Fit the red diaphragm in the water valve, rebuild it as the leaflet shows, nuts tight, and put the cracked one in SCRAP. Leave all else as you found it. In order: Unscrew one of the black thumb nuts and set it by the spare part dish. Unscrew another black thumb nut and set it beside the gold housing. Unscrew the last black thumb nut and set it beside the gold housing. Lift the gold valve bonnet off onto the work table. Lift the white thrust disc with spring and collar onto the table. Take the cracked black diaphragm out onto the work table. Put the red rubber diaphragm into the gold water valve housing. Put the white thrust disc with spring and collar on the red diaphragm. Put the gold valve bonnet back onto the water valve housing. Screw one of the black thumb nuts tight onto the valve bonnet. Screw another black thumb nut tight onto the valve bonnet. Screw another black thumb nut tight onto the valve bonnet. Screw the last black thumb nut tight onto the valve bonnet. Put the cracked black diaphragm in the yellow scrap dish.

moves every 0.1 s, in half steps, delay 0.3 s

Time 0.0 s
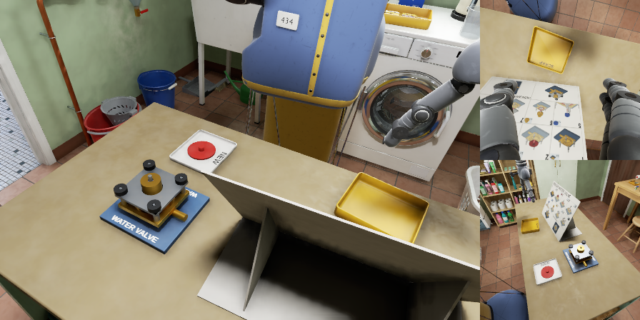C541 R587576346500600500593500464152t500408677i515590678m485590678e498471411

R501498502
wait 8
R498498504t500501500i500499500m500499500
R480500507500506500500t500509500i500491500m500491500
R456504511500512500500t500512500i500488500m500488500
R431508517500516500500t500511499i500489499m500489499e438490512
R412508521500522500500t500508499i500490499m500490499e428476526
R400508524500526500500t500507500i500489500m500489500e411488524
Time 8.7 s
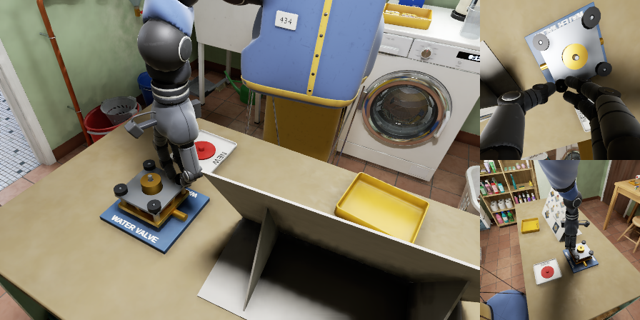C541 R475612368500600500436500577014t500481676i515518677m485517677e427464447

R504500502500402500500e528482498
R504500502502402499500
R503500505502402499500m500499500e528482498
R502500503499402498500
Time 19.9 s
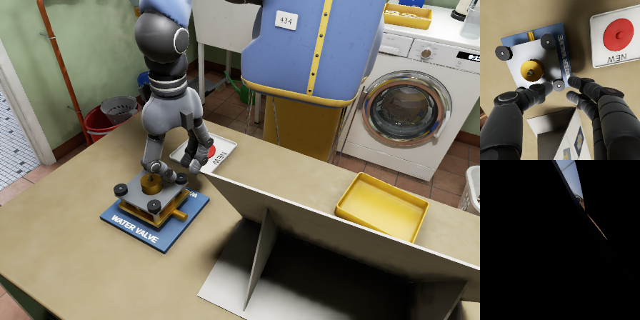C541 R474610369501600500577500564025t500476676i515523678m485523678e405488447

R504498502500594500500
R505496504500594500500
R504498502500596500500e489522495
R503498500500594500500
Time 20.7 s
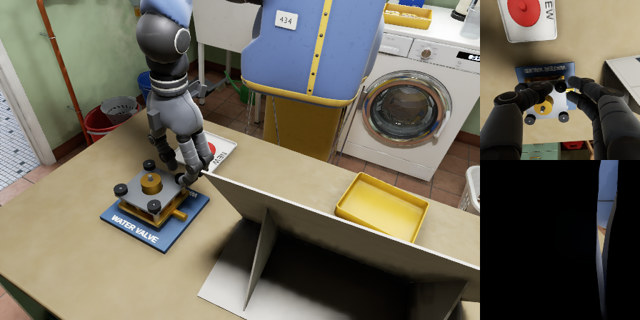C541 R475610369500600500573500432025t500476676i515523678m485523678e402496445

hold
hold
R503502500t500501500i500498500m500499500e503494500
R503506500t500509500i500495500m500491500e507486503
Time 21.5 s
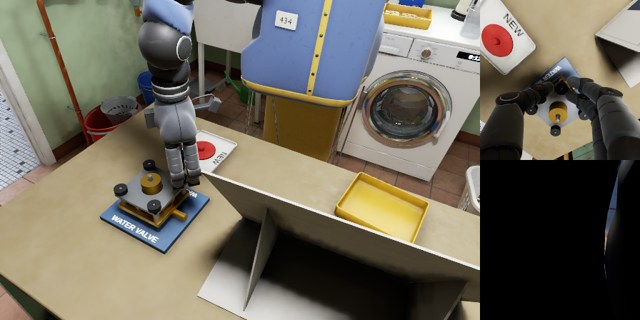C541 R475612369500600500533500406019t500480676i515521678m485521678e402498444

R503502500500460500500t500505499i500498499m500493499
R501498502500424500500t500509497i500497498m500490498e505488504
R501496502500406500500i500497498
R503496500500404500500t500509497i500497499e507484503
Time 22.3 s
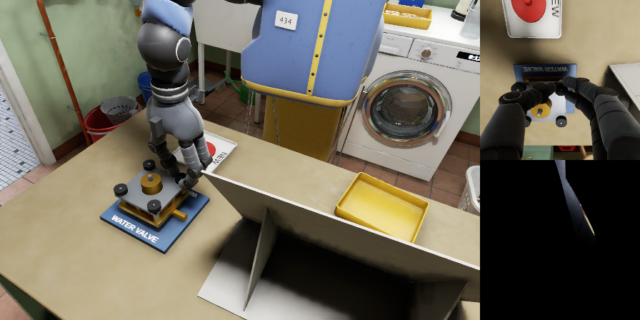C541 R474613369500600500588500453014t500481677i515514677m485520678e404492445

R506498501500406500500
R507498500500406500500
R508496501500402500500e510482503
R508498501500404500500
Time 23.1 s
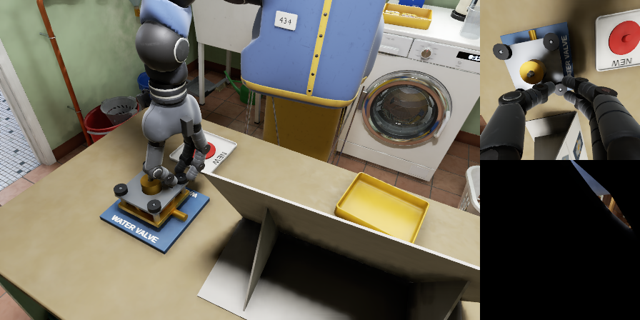C541 R474613368500600500561500579013t500480677i515512677m485518678e408486446

R509498506500404500500e511484502
R509498506502402499500e516482501
R510498507502402499500e516482501
R509498509502402499500e514482502
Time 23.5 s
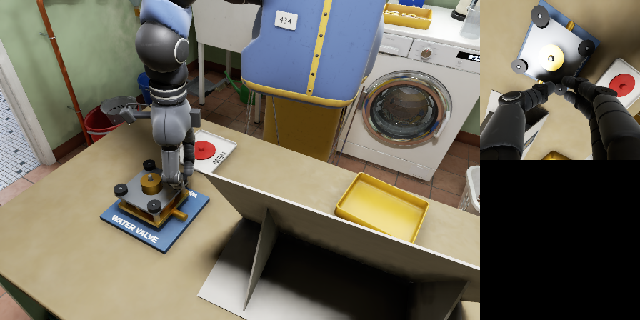C541 R474613368500600500494500600013t500480677i515512677m485518678e411481446

R507498510500404500500e514482502
R507498510500404500500e516482501
R504498509502402499500e517482500
R504498509502402499500e517482500
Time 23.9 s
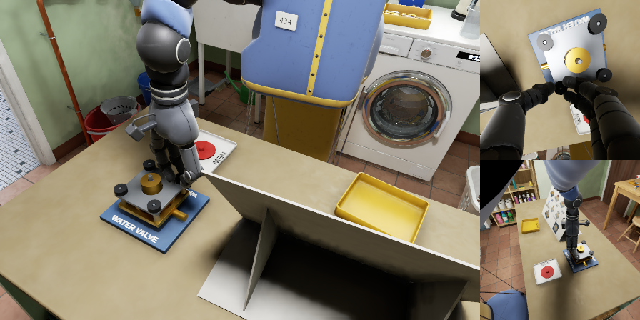C541 R475613368500600500429500570013t500480677i515514677m485518678e415476447

R504498509502400499500e520480501
R503498510500400500500e520480501
R501498509500400500500e520482501
R500498507501400502500e522482499
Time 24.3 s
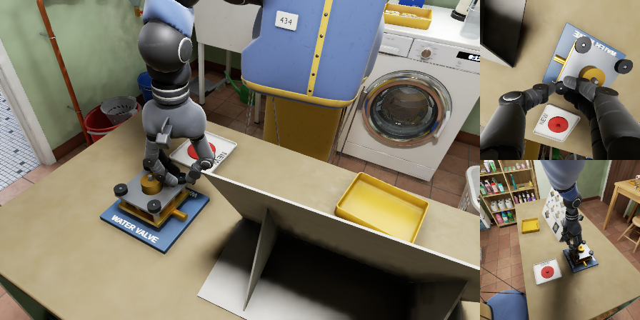C541 R475612368500600500400500505013t500481677i515515677m485518678e420471447

R500498507503416500500
R499498506502454499500
Ri500494498m500489496
R498500504500500500500
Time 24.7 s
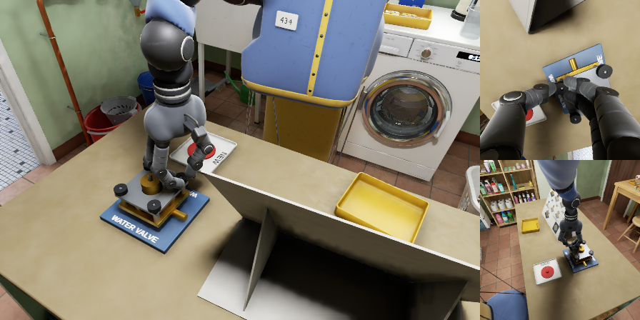C541 R476612368499600500423499436013t500482677i515516678m485519678e425466448

hold
hold
R500496503t500507497i500497499m500494498
R500494503t500501500i500499500m500499500e488512496
R501490504t500499500i500501500m500501500e479518498
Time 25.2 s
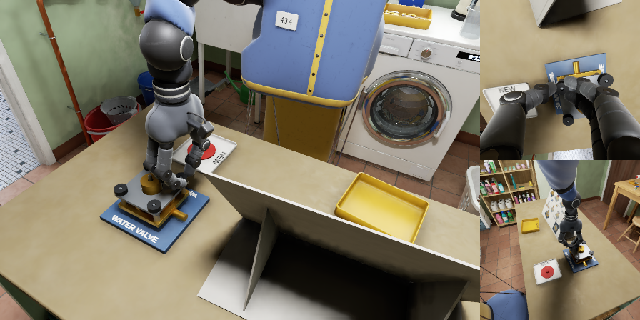C541 R475612369500600500432500427013t500482676i515516678m485519678e426465448

R500488503501508502500t500498500i500503500m500502500e470528499
R501488502501542502500t500497500i500504500m500504500e452552495
R501488502500580500500t500494500i500505500
R503492500500598500500m500502500
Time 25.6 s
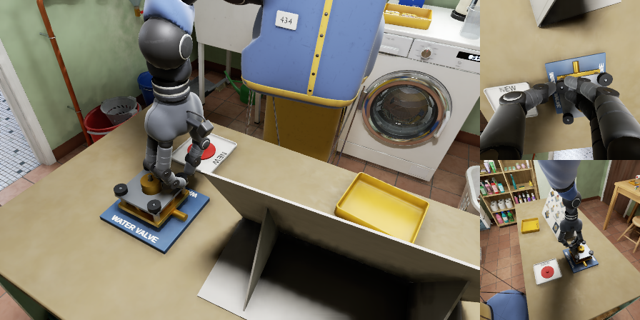C541 R475611369500600500432500427016t500481677i515518678m485521679e424466448

R504494499501598502500i500503500m500500499
R504496499501596502500e484526492
R503496500500596500500
R501498502500596500500e482524495
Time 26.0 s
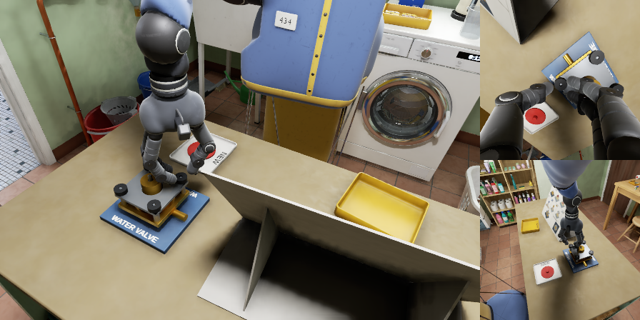C541 R475610369500600500403500476025t500475677i515522678m485524679e415475448

R500500503501596502500
R503498500501596502500
R503498500500596500500e482528495
R503496500498594501500
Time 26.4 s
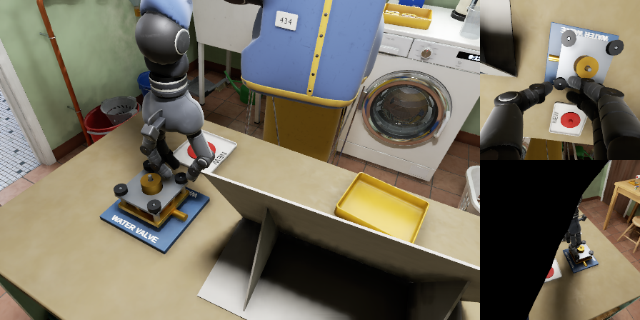C541 R475610369501600500412500547026t500475677i515523678m485523678e411479448

R501498502500594503500
R501498502500594500500e488522496
R501498502500596500500
R504496502500594500500e490516497
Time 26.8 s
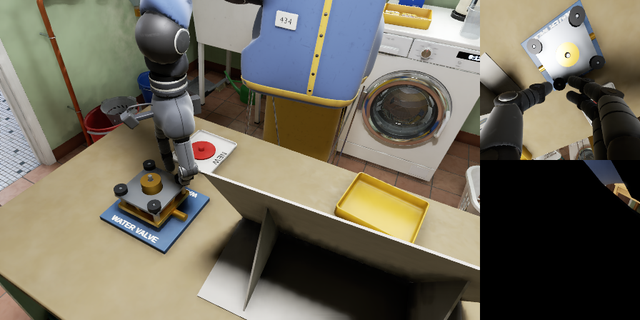C541 R475609369500600500464500593026t500475677i515523678m485523678e408484447

R504498502501592502500e498506497
R501498502501590502500
R501498502500590500500e490518500
R501498502500594500500
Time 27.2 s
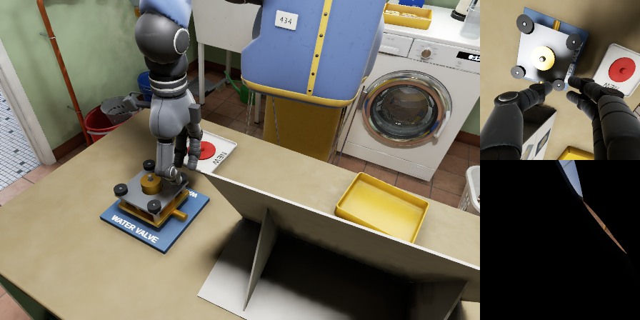C541 R475610369501600500534500594026t500475677i515523678m485523678e406488446

R502496503500596500500e489522495
R504498502501596502500
R504498502500596500500e492518496
R504498502500596500500
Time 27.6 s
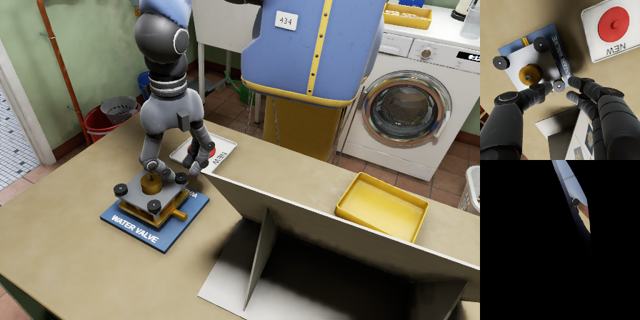C541 R474610369501600500586500551026t500475677i515523678m485523678e404490446

R504496502498596501500
R504498502501596502500e493522493
R502500503501594502500
R504500499500596500500e492520496
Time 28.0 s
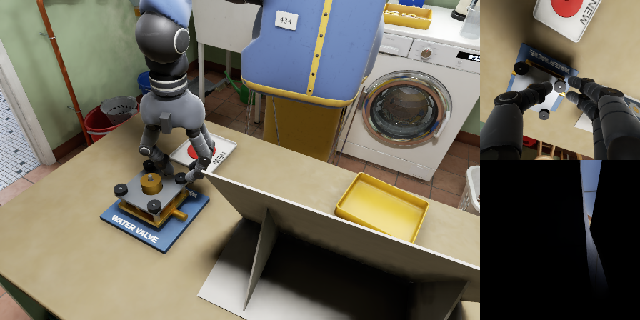C541 R475609369500600500598499481026t500475677i515523678m485523678e402494446

R503504500500594500500
R504508502500588500500e493522493
R504510502500552500500e498508497
R503508500e504496499
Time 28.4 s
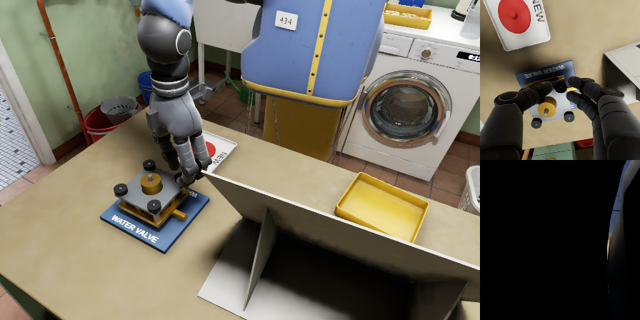C541 R475610369500600500561500421026t500475677i515523678m485523678e401498444

R503504500e503496500
hold
hold
hold
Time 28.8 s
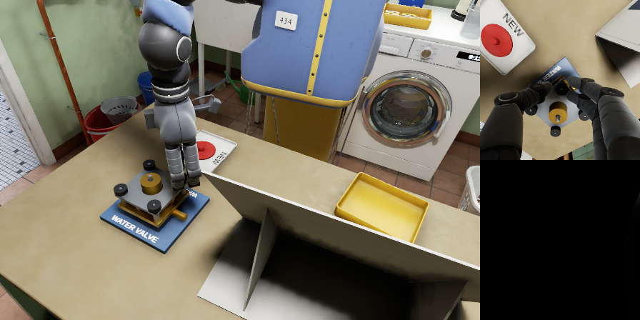C541 R475613369500600500533500406026t500475677i515523678m485523678e401499444

Rt500506500i500495500m500495500
Rm500490500
Rt500506500i500495500m500495500
R502498503i500495500m500501500
Rt500500499i500495500
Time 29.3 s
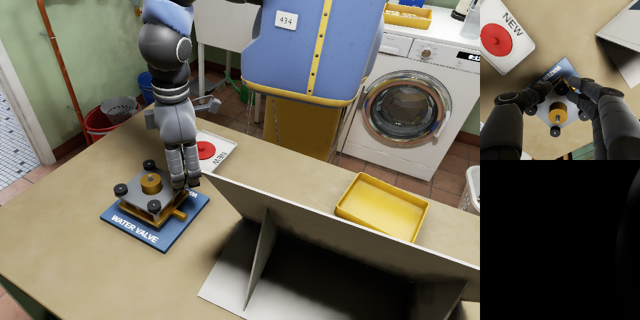C541 R475613369500600500534500406024t500476677i515523678m485523678e401499444

Rt500503499i500499500m500495499
Rt500507497i500497498m500490497
Rt500509497i500496498m500489497
Ri500495498
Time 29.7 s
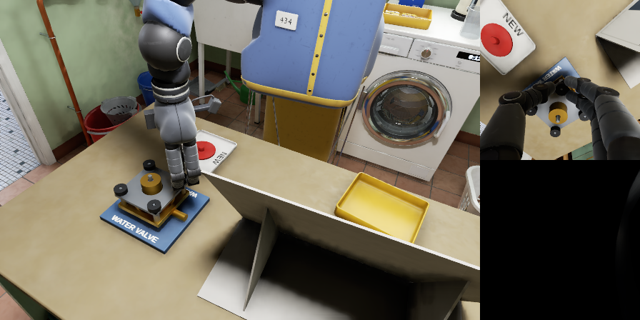C541 R475613369500600500534500406017t500480677i515517678m485522679e401499444

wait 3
R503498500500492500500
R503498500500456500500
R501496502500422500500e504490502
R503496500500408500500t500509497m500490497
R503498500500404500500t500510496i500495498m500489496e507486503
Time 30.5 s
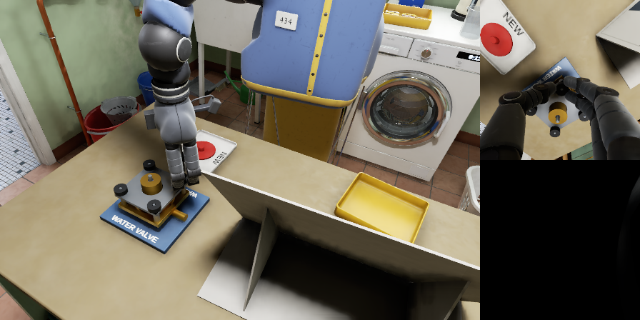C541 R475613369500600500536500407014t500481676i515516677m485520678e401499444

R503498500500404500500t500512496i500495498m500488496
R504496502500406500500e507484503
R506496501500404500500t500512495
R506496501500402500500e508482504
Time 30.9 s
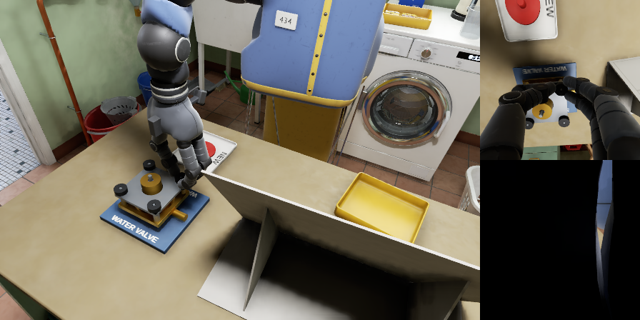C541 R474613369500600500585500447014t500481677i515515677m485520678e402495445

R506496501500404500500
R506496501500406500500
R506496501499402498500e508484504
R507496503499404498500t500514495i500498499m500492497
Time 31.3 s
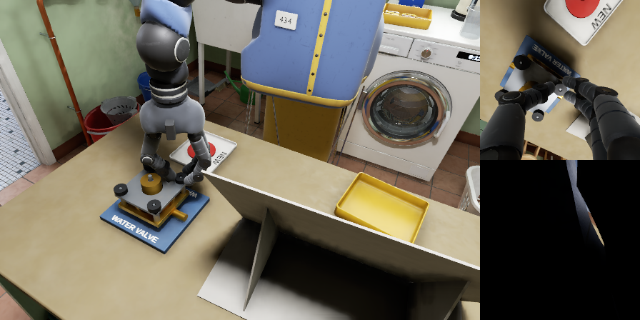C541 R474613369500600500599500516013t500480677i515513677m485518678e405491445

R507496503500404500500
R508498504500404500500e513482501
R508496504500402500500e516478501
R508496504500404500500e513482501
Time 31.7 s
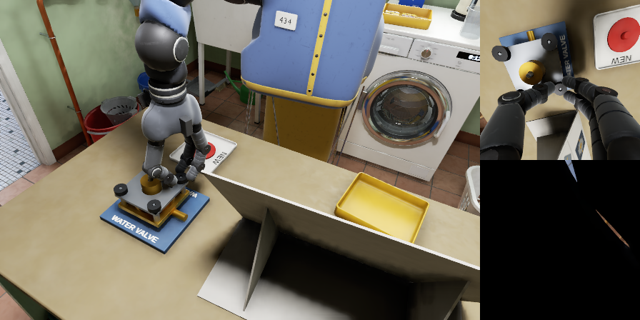C541 R474613368500600499564500577014t500479677i515513677m485518678e407487446

R509498506502404499500e513484501
R507496507502404499500e513484501
R507496507500404500500e514484500
R507498507500404500500e514482500
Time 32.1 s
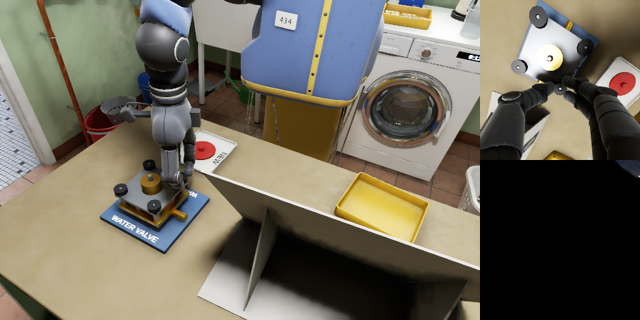C541 R474613368500600500497500600014t500479677i515513676m485517678e410482446

R507498507502404499500e516482501
R506498508502404499500e516482501
R506496508500402500500e517482500
R504496509500400500500e518480502
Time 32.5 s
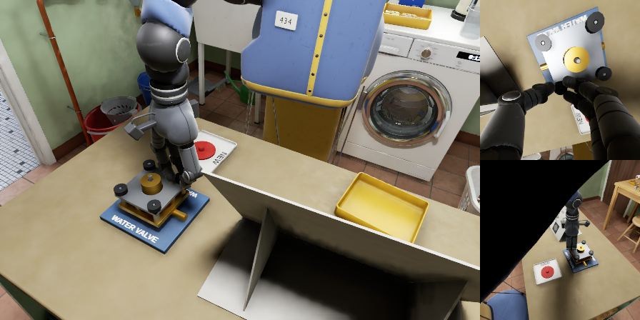C541 R474612368500600500431500573013t500480677i515514677m485517678e414477446

R503498508500400500500e520480501
R501500509501400502500m500489496e520480501
R501498509501400502500e522480499
R500498507502400499500e520480501
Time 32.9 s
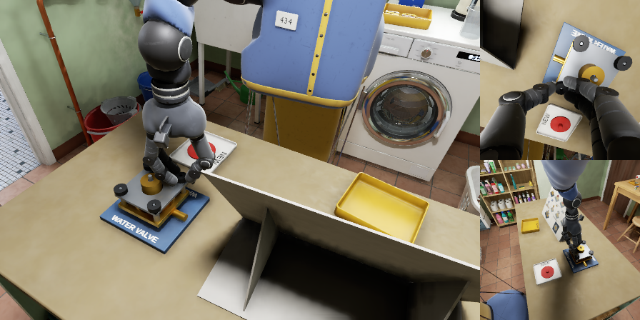C541 R475612368500600500400500508013t500481677i515515677m485519678e418472447

R501494504502428499500
R501490504500466500500e496506501
R501490504e486516500
hold
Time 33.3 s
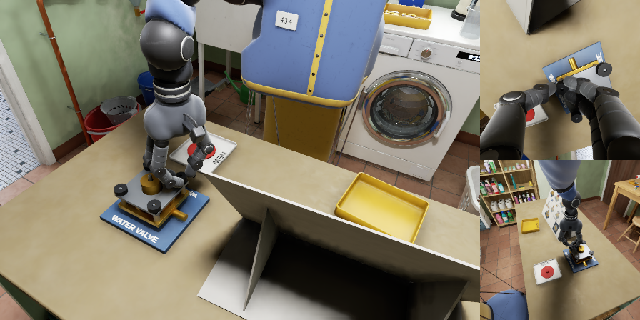C541 R475612369500600500422500438013t500482676i515516677m485519678e423467448

hold
hold
R501488502e492508499
R501480502e484514502
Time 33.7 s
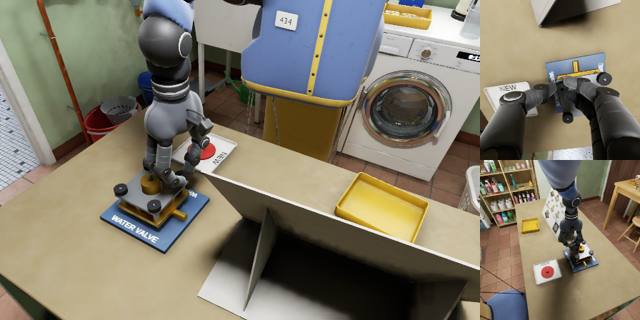C541 R475611369500600500432500426013t500482676i515516677m485520679e422467449

R501472502e478518503
R502468503501506502500t500507497i500498500m500490497e485510506
R511468505501524502500e493502505
R520472511500546500500e491506504
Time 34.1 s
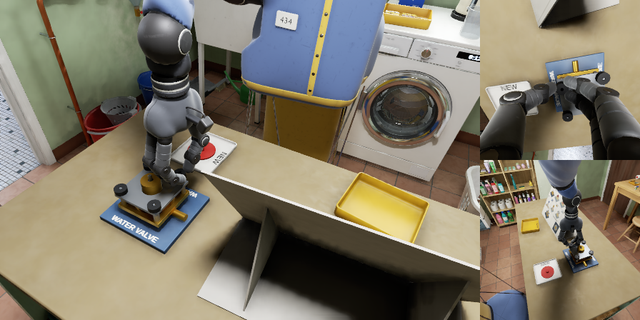C541 R475609369500600500432500427013t500482676i515516677m485520679e421468449

R538480519500562500500t500508497i500496499e466542490
R551492530501574502500t500510496i500495498m500488496e462558478
R556502534501578502500t500511496i500494498e483542475
R560502533500578500500m500487495e499522481
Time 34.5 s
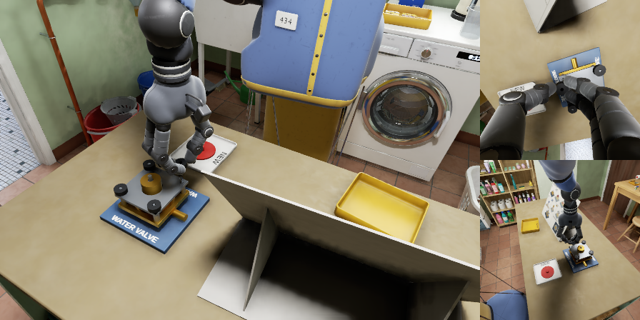C541 R477603370500600500420500440014t500482676i515516678m485520679e418469451

R560502533500580500500i500495498e503516480
R551508530502580499500e501520477
R546518526502582499500e500524476
R537530521500582500500
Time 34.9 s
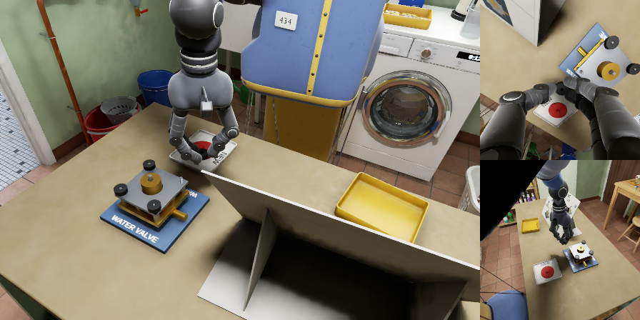C541 R488603376500600500400500492013t500482676i515515677m485520679e414477447

R529542516500586500500
R522550514500588500500e491548467
R513562508500592500500e491554467
R508570504500590500500e489560466
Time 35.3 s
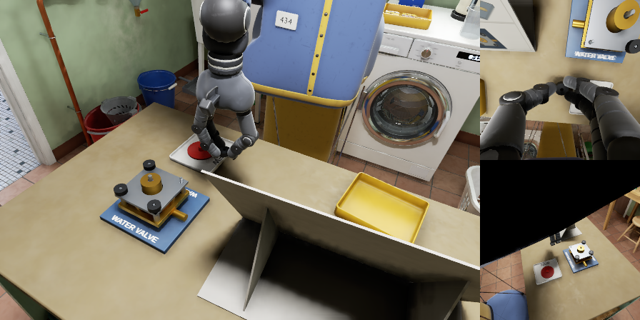C541 R498607382500600500414500551013t500482676i515515677m485520678e415481441

R504570502500586500500e488562469
R502560503500576500500e489556474
R502540503500550500500e490540485
R501518502498524501500
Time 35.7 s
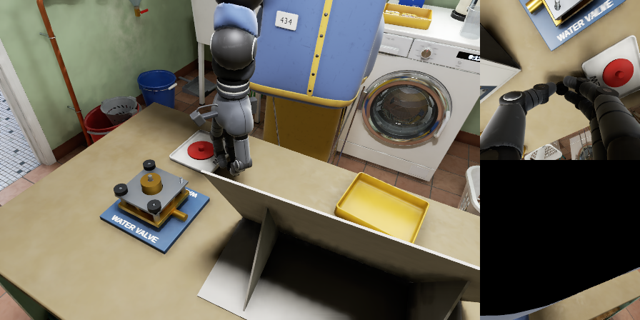C541 R500621383500600500465500594013t500482676i515515677m485520678e414492434

R503506500498510501500t500510496i500496499m500489496
Rt500507497i500498499m500490496
hold
hold
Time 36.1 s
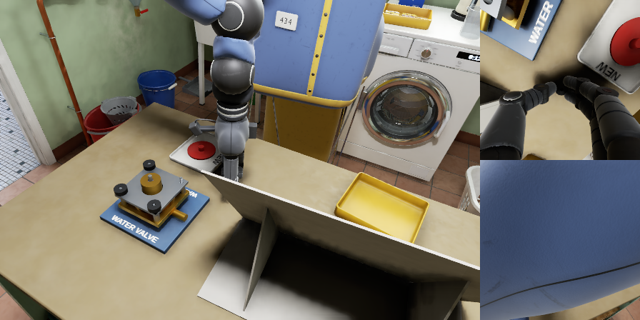C541 R500630383500600501504499600013t500482676i515515677m485520678e413500430

Rt500507498i500498500m500492498
Rt500503499i500499500m500497499
Rt500499500i500501500m500501500
Rt500498500i500502500m500502500
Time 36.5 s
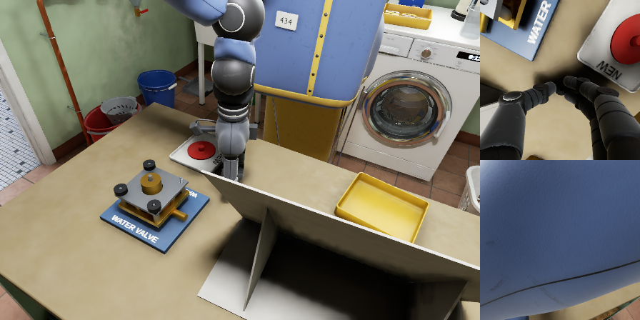C541 R500631383500600500506500600014t500481676i515515677m485519678e413500430

Rt500497500i500503500m500503500
Rt500496500i500505500m500504500
Rt500494500i500508500m500506500
Rm500503500
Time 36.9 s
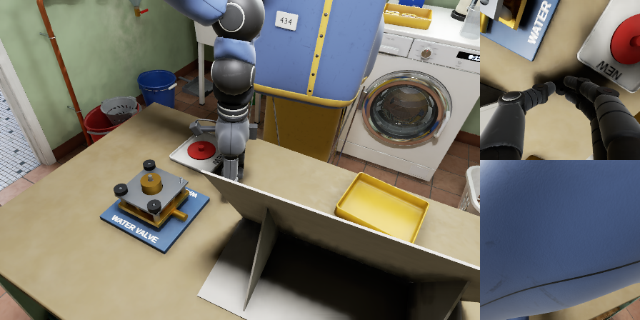C541 R500631383500600500506500600017t500480677i515516677m485521679e413500430

hold
hold
R502496503500502500500t500499500i500501501
R502478503500518500500
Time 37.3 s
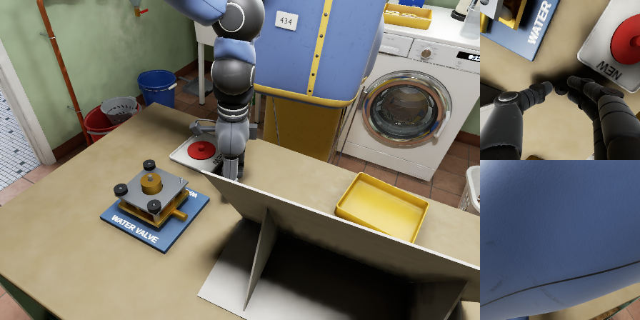C541 R500631383500600500506500600028t500474677i515523677m485526679e413500430

R503456500500540500500
R502432499500566500500e493472525
R500414500500586500500e493462532
R492410496501596502500e487466534
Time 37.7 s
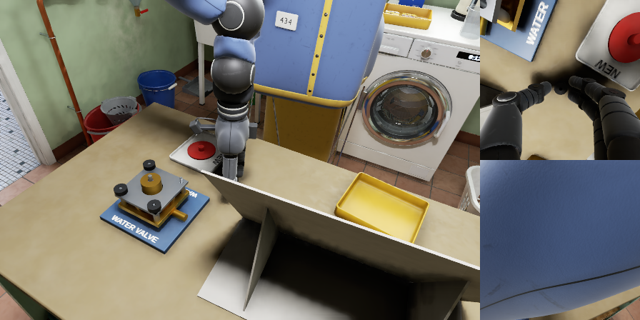C541 R500630384500600500508500600031t500473677i515526678m485526679e413500430

R479418491501604502500e483478534
R460434482501608502500e475490535
R444450473500608500500e470502534
R427468466500610500500e480474544
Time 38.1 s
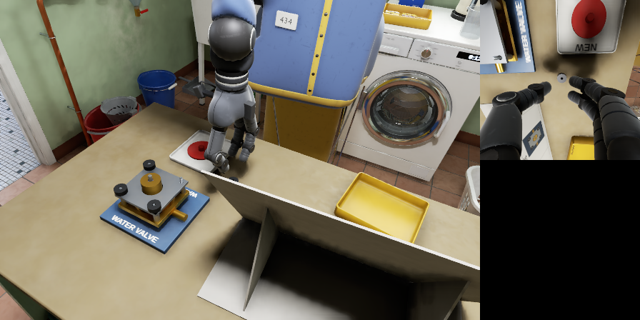C541 R499612383501600500565500576031t500472677i515526678m485526679e411492437

R413484461501610502500e495452548
R404490458501612502500e486476539
R400496456500612503500e468512530
R398500457500610503500e473514524
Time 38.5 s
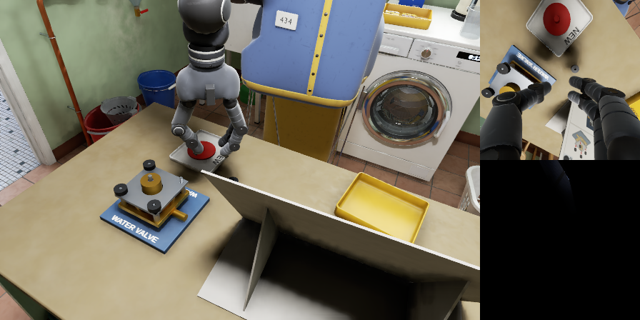C541 R487602378501600499600499505031t500472677i515526678m485526679e406488446

R400498458500608503500e483502522
R411496460500600503500e483508514
R428496468500582503500e482520505
R451506479500556503500e484522502
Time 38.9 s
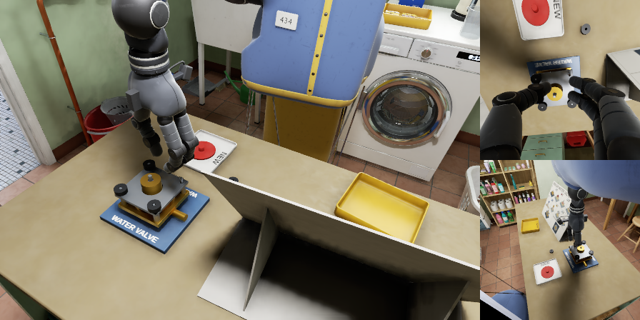C541 R465601368500600500570500429031t500472677i515526678m485526679e402486453

R472518488498532501500
R489518495498514501500
R500508500
hold
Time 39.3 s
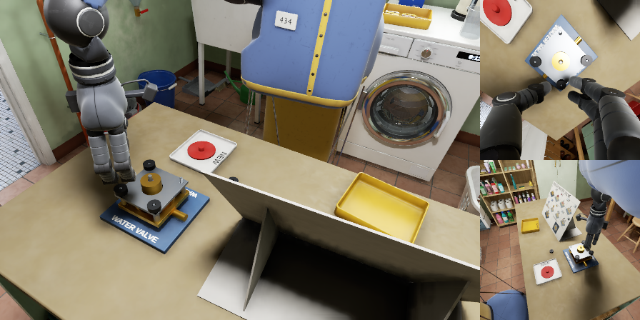C541 R448601361501600501516501401031t500472677i515526678m485526679e399489455

hold
hold
R503502500
R501514502
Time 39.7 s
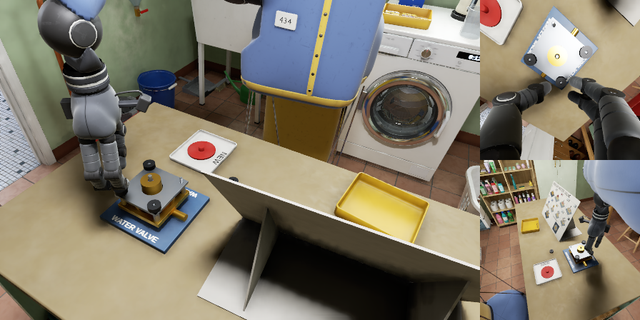C541 R447604361500600500509500400031t500472677i515526678m485526679e398491455

R500528503
R500534503
R501528502
R502516503
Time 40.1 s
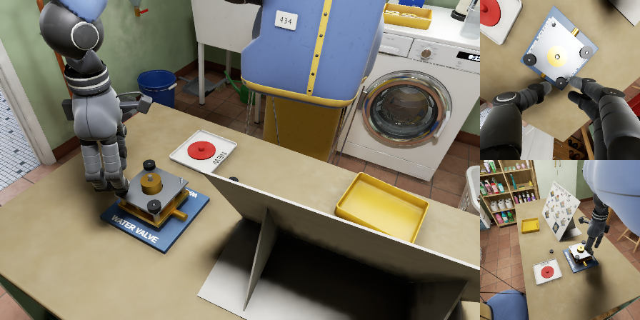C541 R447605361500600500510500400031t500472677i515526678m485526679e398492455

hold
hold
R503496500
Rt500505500i500495500m500494500
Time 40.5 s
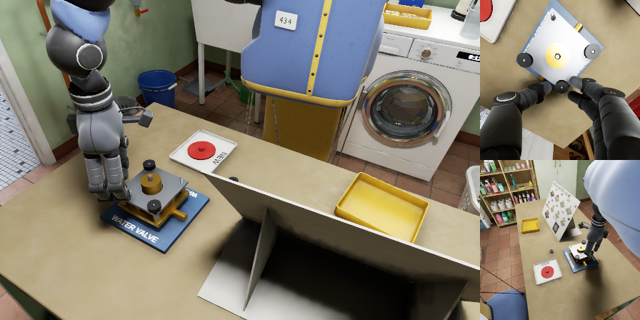C541 R446612361500600500510500400031t500472677i515526678m485526679e396495453

R503500500t500512500i500488500m500487500
R503502500t500502499i500498499m500498499
Rt500504498i500496498m500496498
R502500503t500506497i500495498m500494497e503498498
